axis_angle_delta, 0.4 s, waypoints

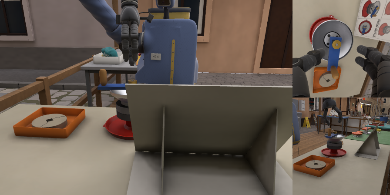R 739 -59 1071, 31 9 -95, 92 20 33, 74, tips 0 -50 177, 15 47 178, -15 47 178. Base. Camera 1488 136 1185, -93 -17 -32, -18 98 0

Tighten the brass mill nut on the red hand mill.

position: -1.1 -0.1 4.2; rotation: 0.28 -0.96 -0.01 15.7; gripper: 7.9; thumb: 0.0 -0.2 0.0; index: 0.0 0.3 0.0; middle: 0.0 0.3 0.0
base: 0.0 0.0 0.0
